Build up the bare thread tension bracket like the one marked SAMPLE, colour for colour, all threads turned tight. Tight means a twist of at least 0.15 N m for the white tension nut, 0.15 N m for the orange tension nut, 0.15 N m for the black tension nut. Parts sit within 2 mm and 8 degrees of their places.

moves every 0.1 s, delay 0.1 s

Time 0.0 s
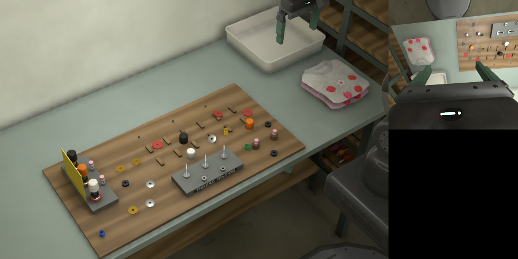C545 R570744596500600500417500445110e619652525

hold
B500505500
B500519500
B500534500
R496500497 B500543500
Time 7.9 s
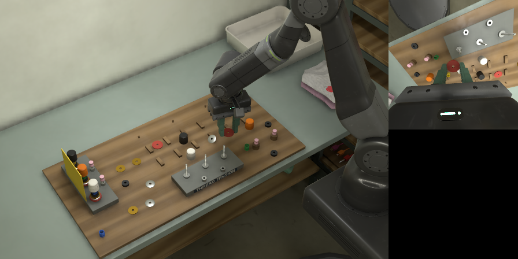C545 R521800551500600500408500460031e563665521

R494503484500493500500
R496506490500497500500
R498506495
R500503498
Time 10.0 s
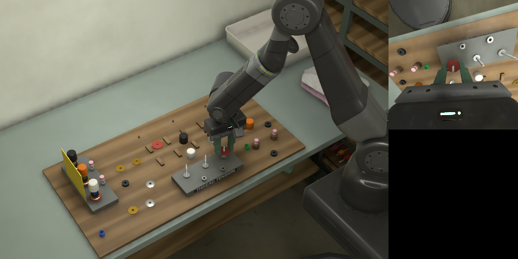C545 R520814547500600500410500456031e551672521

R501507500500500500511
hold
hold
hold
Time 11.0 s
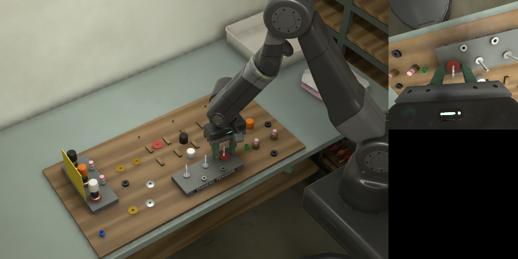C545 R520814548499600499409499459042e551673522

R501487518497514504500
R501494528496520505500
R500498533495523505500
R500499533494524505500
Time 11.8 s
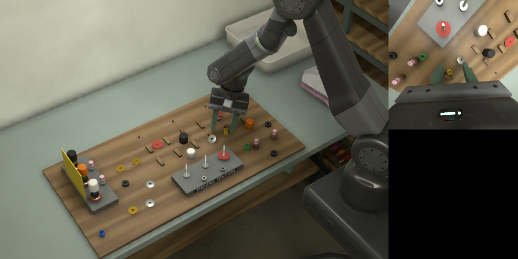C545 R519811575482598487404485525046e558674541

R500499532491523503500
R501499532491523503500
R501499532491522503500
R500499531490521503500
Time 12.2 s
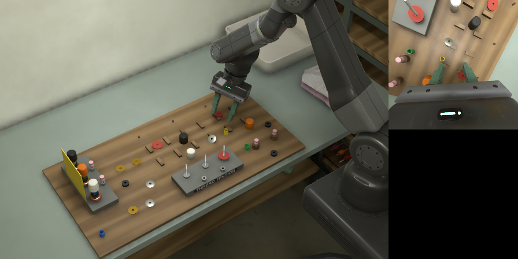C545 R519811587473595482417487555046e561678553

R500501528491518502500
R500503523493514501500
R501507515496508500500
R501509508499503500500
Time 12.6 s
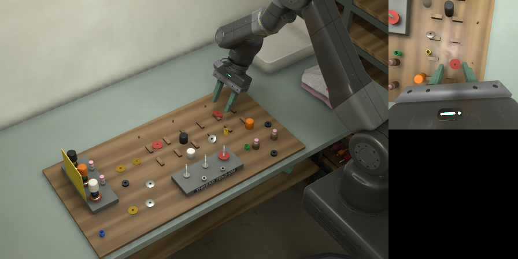C545 R519814598468592478431493572046e562683561

R500507503
hold
R500500499
R501500499
hold
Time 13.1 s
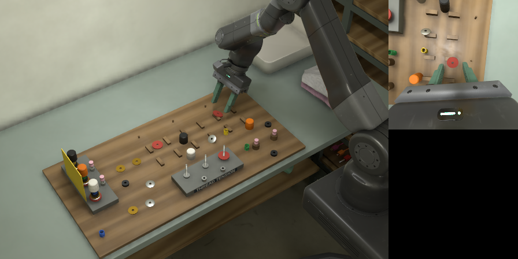C545 R518815598468592478431493572046e562684563

hold
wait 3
R499505498
R498511496
R497512496
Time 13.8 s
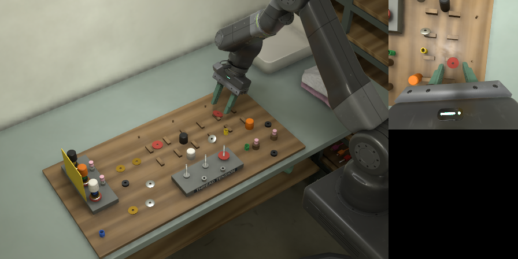C545 R518818598468592478431493572046e560686563

R497509497
R498506498
R499504498
R500501499
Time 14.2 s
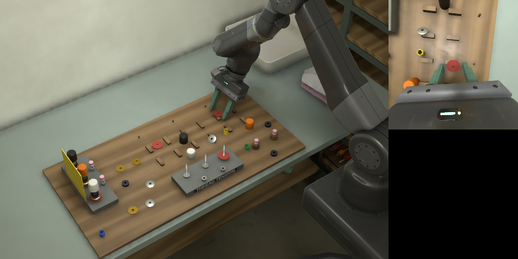C545 R517821597468592478431493572046e558688564

hold
R501499500500500500483
hold
hold
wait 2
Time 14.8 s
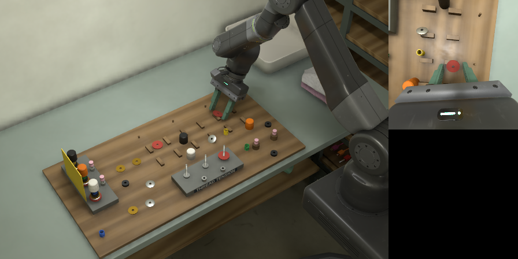C545 R517821597468592478431493572033e558688564

hold
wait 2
R500490498501498500500
R500480495502496500500
R499475486505492498500
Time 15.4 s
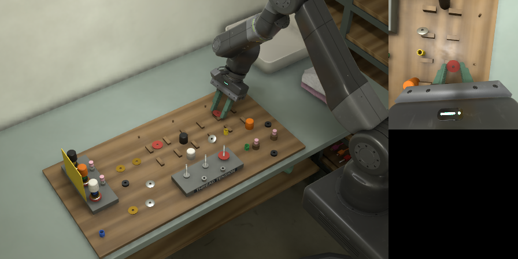C545 R517817596468592479429492570032e560685562

R496477477507489497500
R495482471507487497500
R495487468507487497500
R494491466507487497500
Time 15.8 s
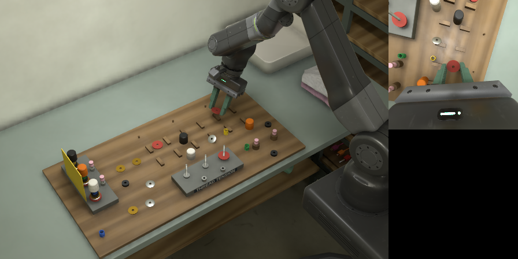C545 R515810586475595483419489557032e559677549

R494492465506487497500
R494493465506487496500
R494492466506486496500
R495493465506486496500
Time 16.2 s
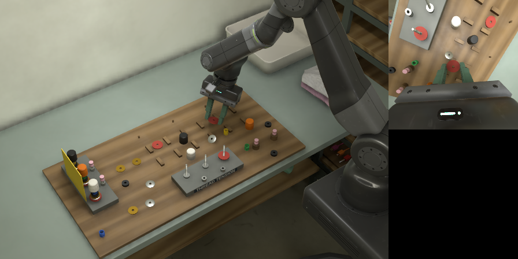C545 R512806571483598489408489539032e558672536

R495493465505487496500
R495493466505487496500
R494492466505486496500
R495492465504486496500
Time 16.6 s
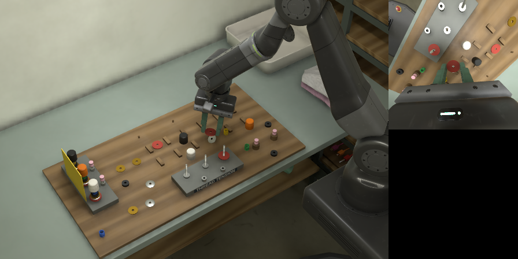C545 R509803556491599494402492518032e557669524

R495493466504487495500
R496495471503489496500
R497498476502491497500
R498502483501494498500
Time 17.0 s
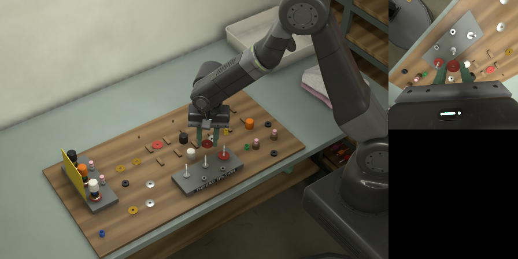C545 R507801542498600499400498499032e556668515

R499505489
R500505495
R501503498
R501501500
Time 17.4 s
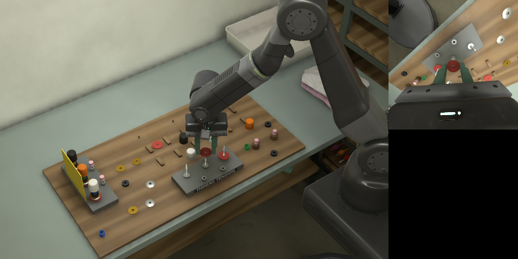C545 R506803538500600500400500495032e554669514

hold
hold
hold
R501501500
R501503500
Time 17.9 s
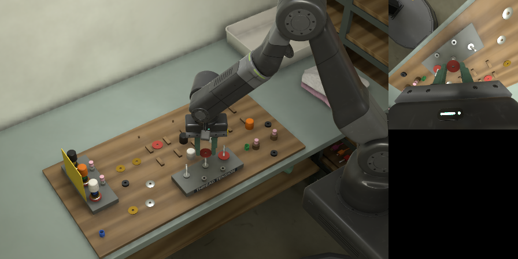C545 R506804538500600500400500495032e554669514

R501505500
R501507500
R501513500
R501519500
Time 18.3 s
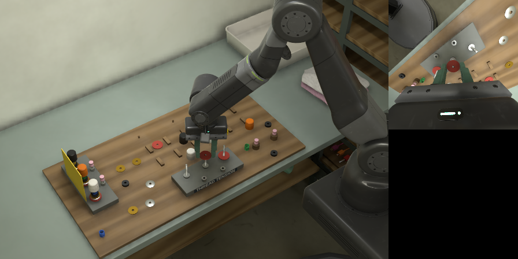C545 R506809538500600500400500495032e551671514

R501520500
R501517500
R502511500
R501506500500500500510
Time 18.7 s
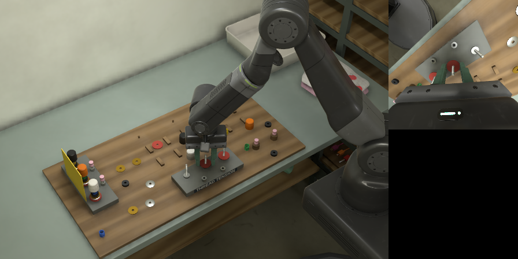C545 R506815538500600500400500495032e545676515

R501503500
hold
hold
hold
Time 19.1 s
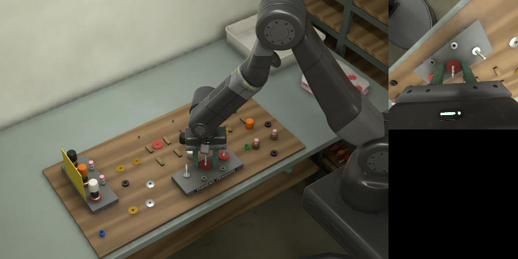C545 R506816538500600500400500495042e545676516

hold
R501488500
R500476500500501500500
R497467503500505500500
R490465508500509500503
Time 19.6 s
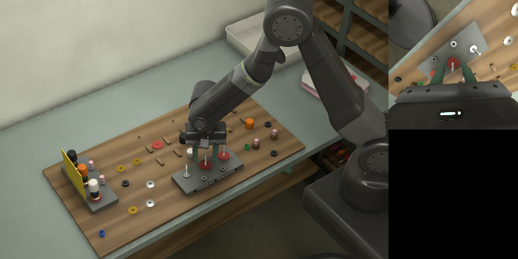C545 R505807539500600500400500499042e551672515

R480476516500513500500
R471491522500516500500
R467502525500517500500
R466507525501517500500
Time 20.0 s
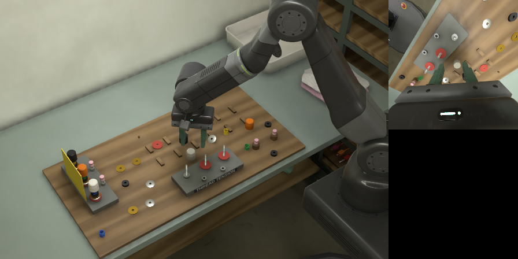C545 R492802549500600500403500524045e548674519

R467509526501516500500
R468510525500516501500
R468511524500517501500
R469513523500516500500
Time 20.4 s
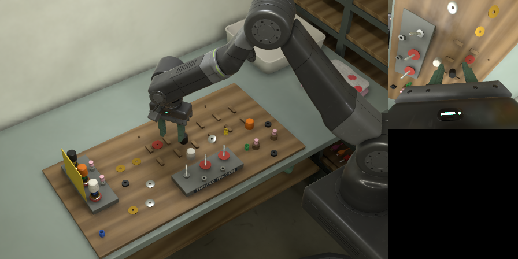C545 R477807559501600500412501548045e538685525

R476516518500513500500
R484518513501510501500
R491516507501506501500
R497512503
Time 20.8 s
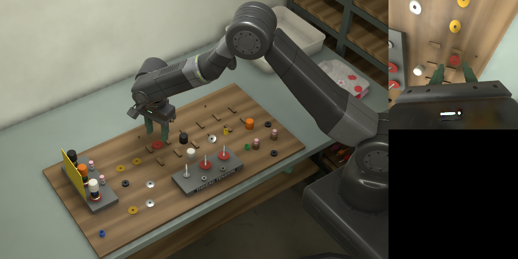C545 R470814564501600500419500558045e530694529

R500507500
R501503500
hold
hold
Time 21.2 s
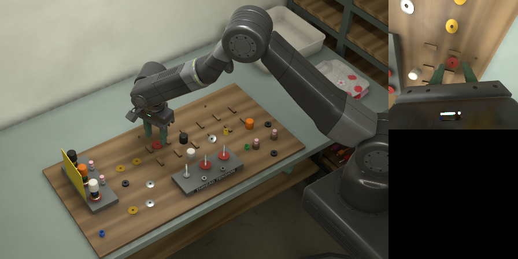C545 R470816565500600500419500559045e529696530

R501499499
hold
R501500499
R502505500
R503511500
R503512500
R502510499
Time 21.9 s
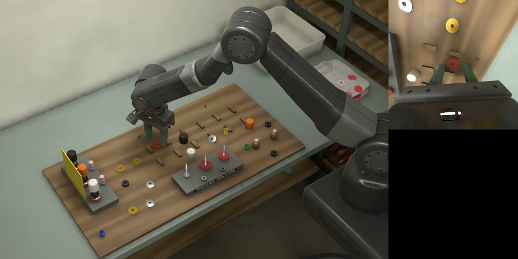C545 R470821565500600500419500559045e528698530

R501506499
R501503500
R501501500
hold
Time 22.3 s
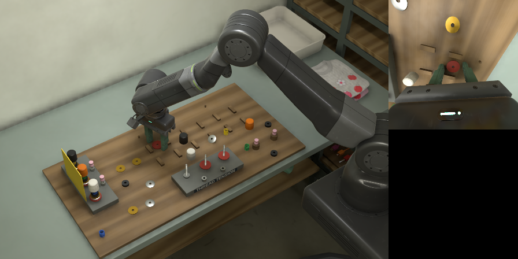C545 R470823565500600500419500559045e527699530

hold
R501499500500500500483
hold
hold
hold
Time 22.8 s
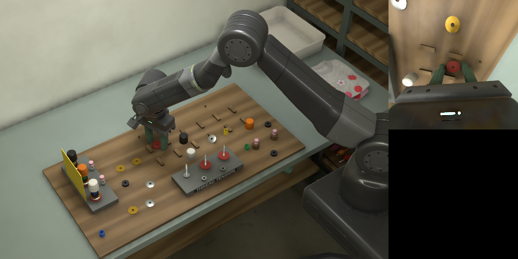C545 R470823565500600500419500559031e527699530

hold
hold
R502489498500497500500
R504479495500493500500
R509472486500488501500
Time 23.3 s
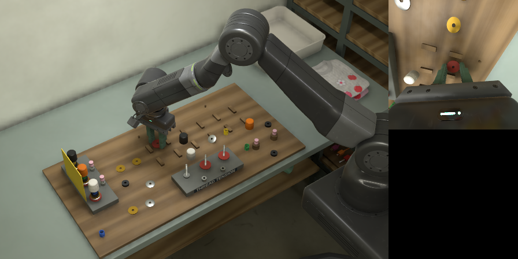C545 R471819564500600500416500554031e529696529

R515471478500485500500
R519475472500483500500
R521480468500483500500
R522484467500483500500
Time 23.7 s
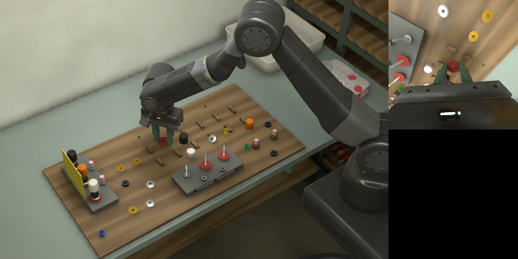C545 R479807550500600501404499529031e537684522

R522487466499483500500
R522488465499483499500
R523488466500484499500
R520491470500486500500
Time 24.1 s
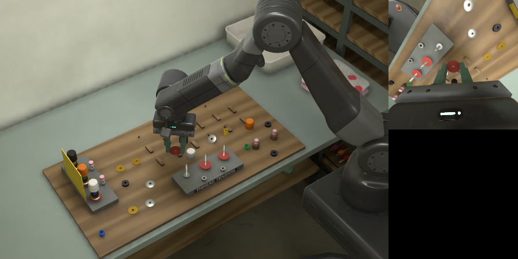C545 R489802535500600500400500504031e545676513

R516494476500489500500
R511500484500494500500
R507505490
R504505495499500500500
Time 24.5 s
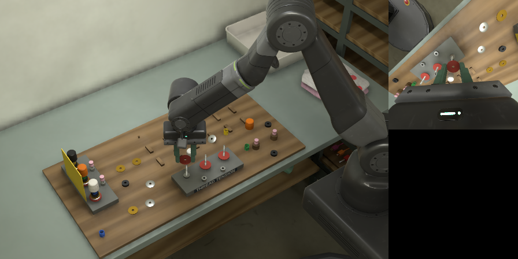C545 R493803529500600500400500497031e548673509

R502503498
hold
hold
hold
R501501500
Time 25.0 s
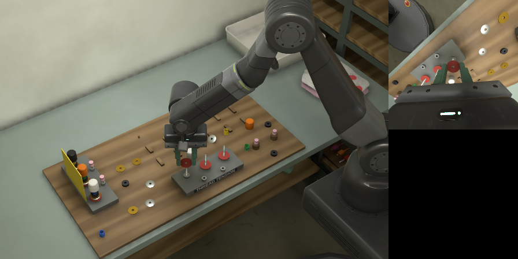C545 R493804529500600500400500497031e548673509

R501502500
R501504500
R502507500
R502513500
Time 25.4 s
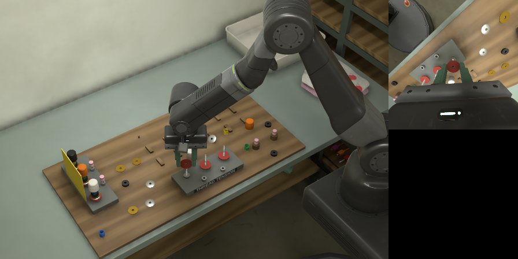C545 R493806529500600500400500497031e546674509

R501519500
R500520500
R501518500
R501512500
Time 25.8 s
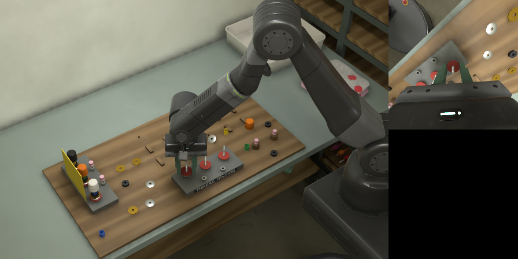C545 R493815529500600500400500497031e541679509

R501506500500500500511
R501502500
hold
hold
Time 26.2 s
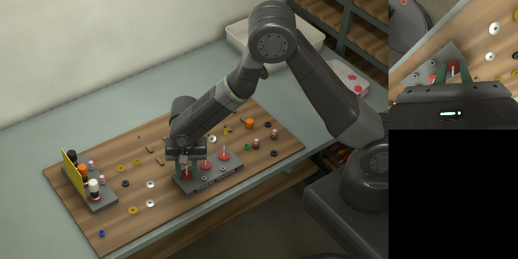C545 R493816529500600500400500497039e540680509

hold
hold
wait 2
R501488500500498500500
R499475500500495500497
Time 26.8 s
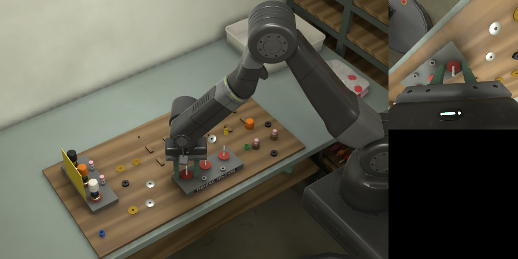C545 R493813529500600500400500494042e541679509

R494464500500490501500
R487462498500485500500
R474476497500483500500
R462496496500483500500
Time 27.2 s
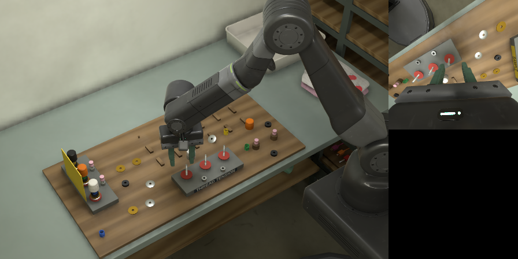C545 R486801528500600500403500476039e546675508

R458514496500483500500
R461522496500484500500
R471525497500486500500
R481524498500489501500
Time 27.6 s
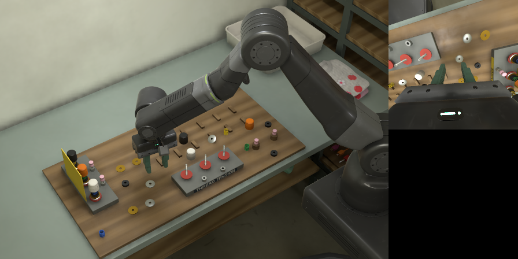C545 R469809526501600500412501453039e533686508

R490519499500494501500
R497514499
R500508499
R501503500
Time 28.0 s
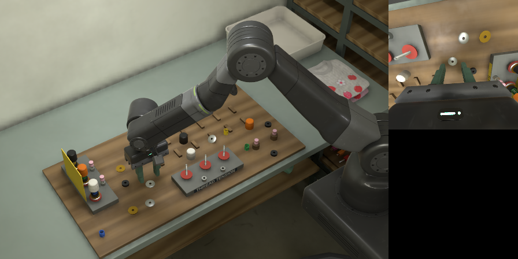C545 R466816526500600500414500448039e529692507

R501500500
hold
hold
R502505500
R503511500
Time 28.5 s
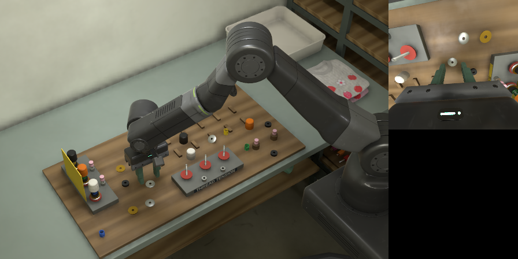C545 R466817526500600500414500449039e528692507

R503513500
R502511500
R501507500
R500503500
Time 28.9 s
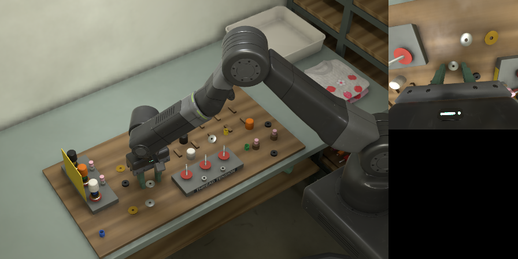C545 R467822526500600500414500449039e526695508

hold
hold
R502499500500500500483
hold
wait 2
